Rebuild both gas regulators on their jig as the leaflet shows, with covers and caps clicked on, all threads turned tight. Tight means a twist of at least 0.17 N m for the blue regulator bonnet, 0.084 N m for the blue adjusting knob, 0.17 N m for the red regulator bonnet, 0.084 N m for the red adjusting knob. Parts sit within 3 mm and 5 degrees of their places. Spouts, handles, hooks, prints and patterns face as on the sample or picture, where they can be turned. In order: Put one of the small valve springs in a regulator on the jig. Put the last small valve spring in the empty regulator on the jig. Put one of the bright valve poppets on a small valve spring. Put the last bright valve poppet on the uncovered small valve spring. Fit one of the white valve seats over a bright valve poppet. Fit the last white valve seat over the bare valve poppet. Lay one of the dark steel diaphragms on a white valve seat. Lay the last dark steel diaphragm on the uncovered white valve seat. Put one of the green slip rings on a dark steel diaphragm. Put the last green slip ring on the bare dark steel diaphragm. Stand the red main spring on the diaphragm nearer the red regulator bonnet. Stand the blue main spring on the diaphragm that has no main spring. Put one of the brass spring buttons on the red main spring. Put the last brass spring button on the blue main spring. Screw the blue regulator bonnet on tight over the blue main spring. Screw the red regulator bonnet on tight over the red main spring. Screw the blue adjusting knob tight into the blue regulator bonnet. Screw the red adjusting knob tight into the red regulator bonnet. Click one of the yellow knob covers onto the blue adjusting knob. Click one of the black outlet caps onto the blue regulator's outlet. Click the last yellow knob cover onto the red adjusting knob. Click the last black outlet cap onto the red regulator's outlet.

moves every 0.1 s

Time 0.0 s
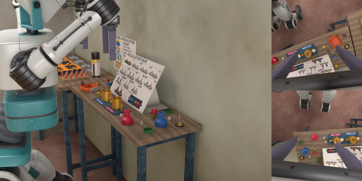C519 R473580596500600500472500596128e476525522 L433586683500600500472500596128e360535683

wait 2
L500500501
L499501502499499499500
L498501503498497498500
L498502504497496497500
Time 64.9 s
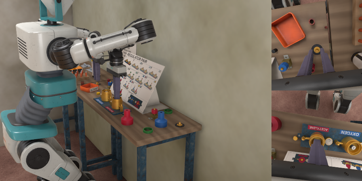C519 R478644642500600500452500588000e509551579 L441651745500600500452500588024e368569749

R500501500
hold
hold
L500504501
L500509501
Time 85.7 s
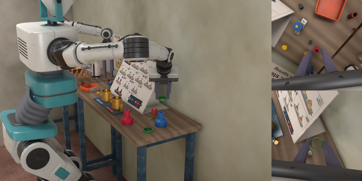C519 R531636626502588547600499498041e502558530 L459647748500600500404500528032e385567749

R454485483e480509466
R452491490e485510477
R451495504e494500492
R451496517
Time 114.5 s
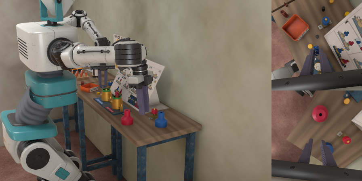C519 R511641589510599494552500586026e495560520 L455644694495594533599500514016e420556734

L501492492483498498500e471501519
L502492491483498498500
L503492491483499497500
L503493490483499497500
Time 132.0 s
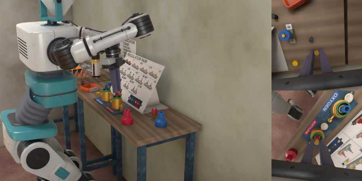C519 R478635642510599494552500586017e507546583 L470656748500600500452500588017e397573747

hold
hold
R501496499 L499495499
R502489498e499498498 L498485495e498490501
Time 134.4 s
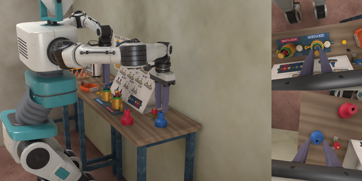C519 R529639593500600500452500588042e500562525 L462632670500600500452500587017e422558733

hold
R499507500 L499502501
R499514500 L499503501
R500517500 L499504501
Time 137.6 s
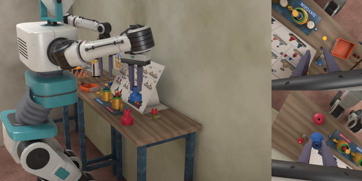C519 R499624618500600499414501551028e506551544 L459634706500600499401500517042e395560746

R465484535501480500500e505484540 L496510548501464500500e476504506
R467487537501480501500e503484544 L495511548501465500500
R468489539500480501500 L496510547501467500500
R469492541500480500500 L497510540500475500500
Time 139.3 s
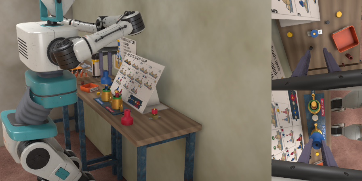C519 R462621670500600500404500473028e498546605 L456641736500600500412500452042e383564749

R501501499500501500500
R501504499500502500500
R501510499
R501515500
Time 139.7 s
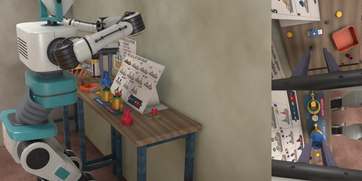C519 R462622670500600500403500475028e499548605 L456641736500600500412500452042e383564749

R500518500
R499518500
R500517500
R500516500
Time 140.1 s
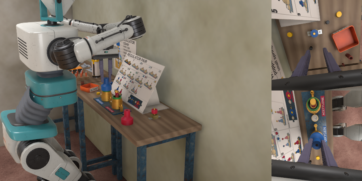C519 R463631670500600500403500475028e500552606 L456641736500600500412500452042e383564749

R500511500
R500505499
hold
R501501499
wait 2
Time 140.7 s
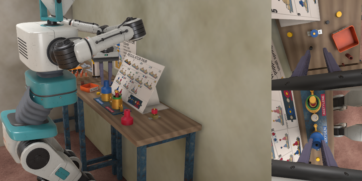C519 R462634670500600500403500474028e500553606 L456641736500600500412500452042e383564749

R501502499500523500500
R501502499500546500500e496490501
R501502499500554500500
R501502499500555500500
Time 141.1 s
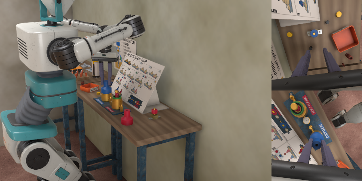C519 R462634670500600500404500528028e499550606 L456641736500600500412500452042e383564749

R501502499500555500500
R501502499500555500500e495489501
R501502499500555500500
R501502499500556500500
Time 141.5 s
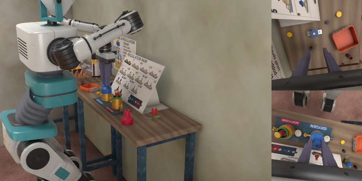C519 R462634670500600500456500590028e497545607 L456641736500600500412500452042e383564749

R502502498500556500500e494487501
R502502498500555500500
R502502498500555500500
R502502498500555500500e491486501
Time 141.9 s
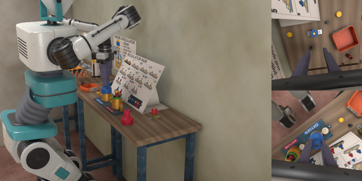C519 R462634670500600500538500593028e494540608 L456641736500600500412500452042e383564749

R501502498500555500500
R501502498500555500500
R501502498500555500500e488484502
R501502497500555500500
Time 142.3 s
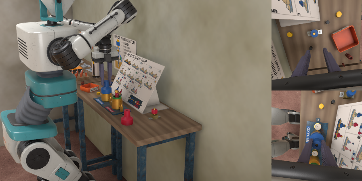C519 R462634671500600501594500535028e489534608 L456641736500600500412500452042e383564749

R501502497500556500500
R501502497499556500500
R501502497499555500500e482484504
R501502497499555500500
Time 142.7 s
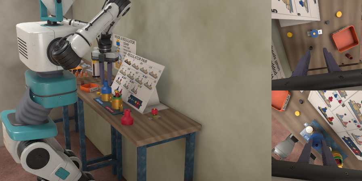C519 R462634671500600501593500463028e482527610 L456641736500600500412500452042e383564749

R501502497499555500500
R500502498500555501500e486491503
R500502498500555501500e493496502
R500502498500555501500e499500501
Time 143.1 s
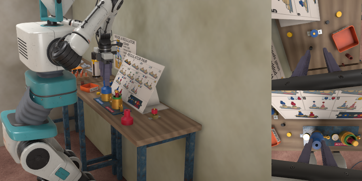C519 R462634670500600500525500403028e476523611 L456641736500600500412500452042e383564749

R500502498500555501500e503502500
R500502498500554501500e500500500
R500501498500544500500
R500501498500531500500
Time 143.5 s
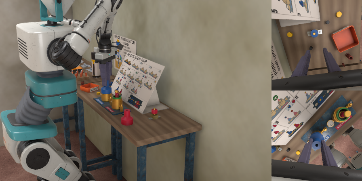C519 R462634670500600500451500413028e475522611 L456641736500600500412500452042e383564749

R500501498500517500500
hold
hold
R500502499500502500510
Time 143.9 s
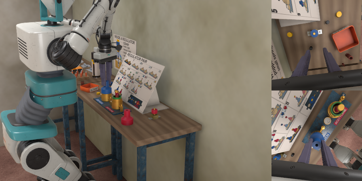C519 R462634670500600500439500421028e473521612 L456641736500600500412500452042e383564749

R500502499500503500500
R500502499500502500500
R500501499500498500500
R500500500500479500500
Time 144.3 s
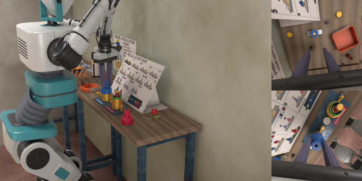C519 R462635670500600500438500421038e473521612 L456641736500600500412500452042e383564749

R500500500500459500500
R501500500500451500500
R500500500500449500500
R500500500500448500500
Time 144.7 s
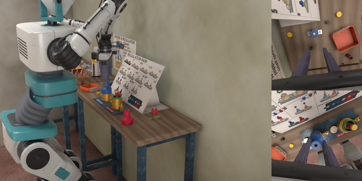C519 R462635670500600500503500400038e481526610 L456641736500600500412500452042e383564749

R500500500500449500500
R500500501500449500500
R500500501500449500500
R500500500500449500500
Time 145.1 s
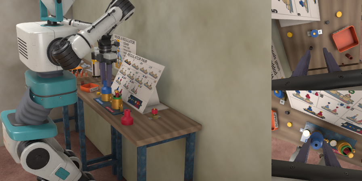C519 R463635670500600500573500431038e488533609 L456641736500600500412500452042e383564749

R500500500500449500500
R500500500500449500500
R500500500500448500500
R499500500500448500500e507511499
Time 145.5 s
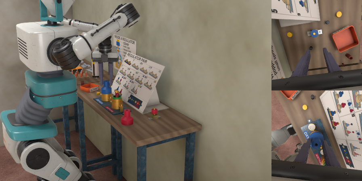C519 R463635670500600500600500493038e493539607 L456641736500600500412500452042e383564749

R500500500500449500500
R500501500500449500500
R500501500500449500500
R500500500500449500500
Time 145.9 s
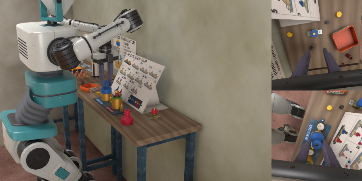C519 R463635670500600500568500573038e496545607 L456641736500600500412500452042e383564749

R500500500500448500500e504509500
R500500500500448500500
R499500500500449500500
R500500500499449500500
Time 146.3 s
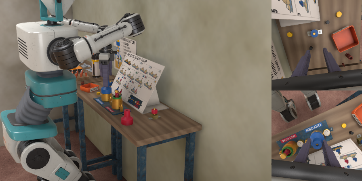C519 R463635670500600501496499600038e499549606 L456641736500600500412500452042e383564749

R500500500499449500500
R500500500500448500500e502506500
R500500500500448500500
R500500500500449500500
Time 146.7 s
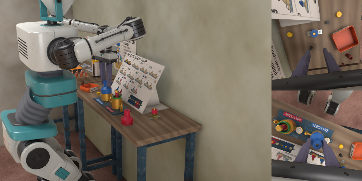C519 R462635670500600500426500567038e500553606 L456641736500600500412500452042e383564749

R500501500500451500483
R500500500500459500500
R500500500500471500500
R500500500500484500500
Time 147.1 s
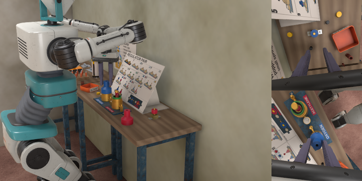C519 R462635670500600500401500513038e501556606 L456641736500600500412500452042e383564749

R500500500500498500500
R501500500500522500500
R501500500500544499500e497490500
R501500500500553499500
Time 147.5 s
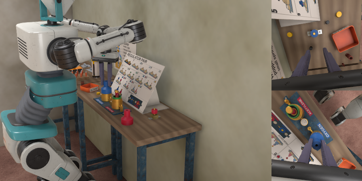C519 R462635670500600500408500540028e500555607 L456641736500600500412500452042e383564749

R501500500500555500490
R501500500500555500500
R502500499500555500500e497488499
R502500499500556500500
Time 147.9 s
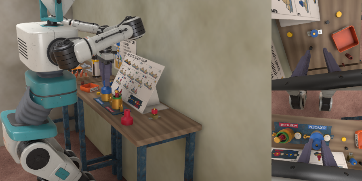C519 R462635670500600500468500595027e499551607 L456641736500600500412500452042e383564749

R502500499500556500500
R502500499500555500500
R502500499500555500500
R502500499499555499500e493486502
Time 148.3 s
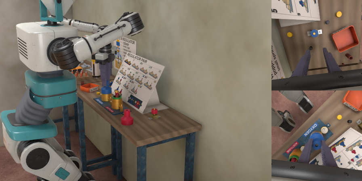C519 R462635671500600501549500587027e497547607 L456641736500600500412500452042e383564749

R502500498499555500500
R502500498500556500500
R502500498499556500500
R501500498499555500500e490484502
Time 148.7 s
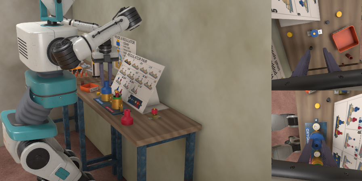C519 R462635671500600501597500522027e495541607 L456641736500600500412500452042e383564749

R501500498499555500500
R501500498499555500500
R501500498499555500500
R501500498499555500500
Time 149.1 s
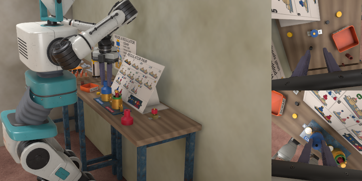C519 R462635671500600501582500443027e490535608 L456641736500600500412500452042e383564749

R500500498499556500500
R500500498500556500500e483482504
R500500498500555500500
R500500498500555500500
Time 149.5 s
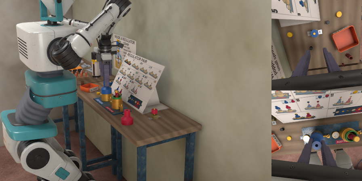C519 R462635670500600500523500403027e483528610 L456641736500600500412500452042e383564749

R500500499500555500500
R500500499500555500500
R500500499500553500500
R500500499500543500500
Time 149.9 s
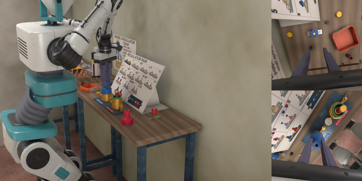C519 R462635670500600500443500418027e475522612 L456641736500600500412500452042e383564749

R500500499500530500500
R500500500500516500500
Re501501500
hold
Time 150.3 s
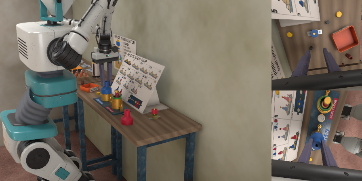C519 R462635670500600500416500445027e471520613 L456641736500600500412500452042e383564749

hold
R501500500500501500510
R501500500500503500500
hold
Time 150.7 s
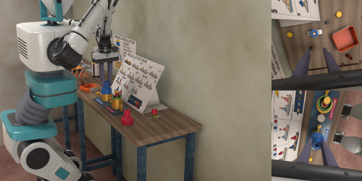C519 R463635670500600500415500447037e472520613 L456641736500600500412500452042e383564749

R500500500500498500500
R499500500500479500500
R499500500499459500500
R500500500499451500500
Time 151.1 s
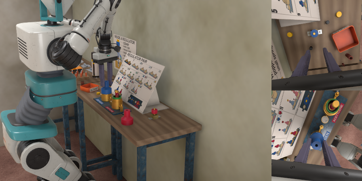C519 R462635670500600500436500423037e475522612 L456641736500600500412500452042e383564749

R500500500500450500500
R500500500500449500500
R500500500500449500500
R500500500500450500500
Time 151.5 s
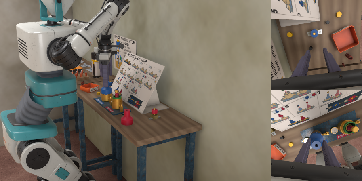C519 R462635670500600500508500400037e484528610 L456641736500600500412500452042e383564749

R500500500500450500500
R500500500500449500500
R500500500500449500500
R500500500500449500500
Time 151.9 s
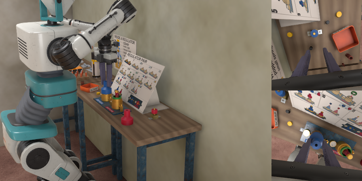C519 R463635670500600500569500427037e490535608 L456641736500600500412500452042e383564749

R500500500500450500500
R500501500500450500500
R500501500500449500500
R500500500500449500500e506510498
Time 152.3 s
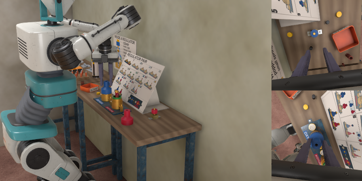C519 R462635670500600500600500506037e494541607 L456641736500600500412500452042e383564749

R500500500500450500500
R500500500500450500500
R500500500500449500500
R500500500499449500500
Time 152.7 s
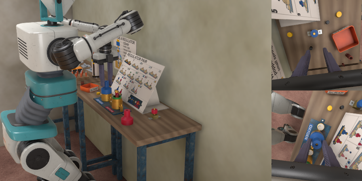C519 R462635670500600501567499574037e497546607 L456641736500600500412500452042e383564749

R500500500499449500500e503508501
R500500500500449500500
R500500500500449500500
R499500500500450500500
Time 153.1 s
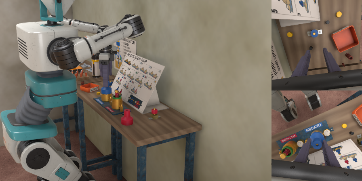C519 R462635670500600500495500600037e499551607 L456641736500600500412500452042e383564749

R500500500500450500500
R500500500500449500500
R501500500500449500500e502505499
R500500500500449500500
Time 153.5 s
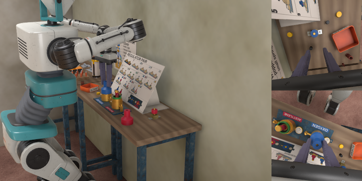C519 R462635670500600500434500575037e500554606 L456641736500600500412500452042e383564749

R500500500500451500483
R500501500500460500500
R500500500500472500500
R500500500500484499500
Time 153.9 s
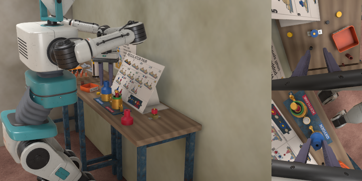C519 R462635670499600500401499514029e501557606 L456641736500600500412500452042e383564749

R500500500500498499500
R501500500500522500500
R501500500500544500500e498491500
R501500499500553500500
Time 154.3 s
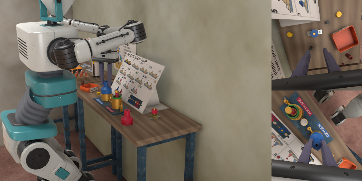C519 R462635670500600500405500532028e500556606 L456641736500600500412500452042e383564749

R501500499500555500490
R501500499500555500500
R501500499500555500500
R502500499500556500500e496489500
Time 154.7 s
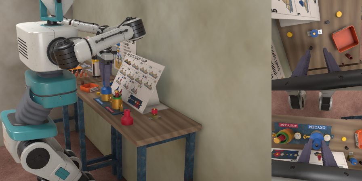C519 R462635670500600500469500595028e500552607 L456641736500600500412500452042e383564749

R502500499500556500500
R502500499500555500500
R502500499500555500500
R502500499500555500500e495487500
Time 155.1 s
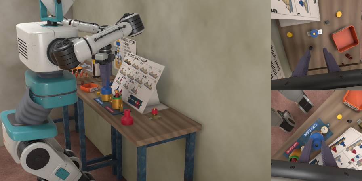C519 R462635670500600500549500587028e498548607 L456641736500600500412500452042e383564749

R502500498500555500500
R501500498500555500500
R501500498500555500500
R501500498500556500500e492485501
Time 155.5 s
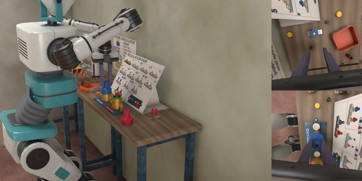C519 R462635671500600500595500533028e495543607 L456641736500600500412500452042e383564749

R501500498500556500500
R501500498499555500500
R501500498500555500500
R501500498500555500500e488484502
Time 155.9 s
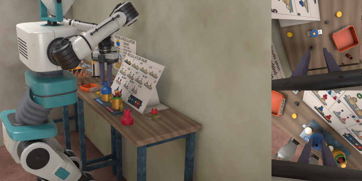C519 R462635671500600501582500443028e491537608 L456641736500600500412500452042e383564749

R501500498500555501500
R500500498500555501500
R500500498500553500500
R500500499500544500500
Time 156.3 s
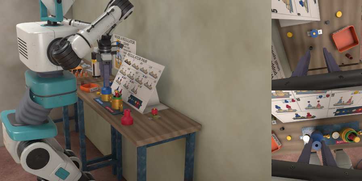C519 R462635670500600500524500403028e486530609 L456641736500600500412500452042e383564749

R500500499500532500500
R500500499500517500500
R500500499500506500500
hold
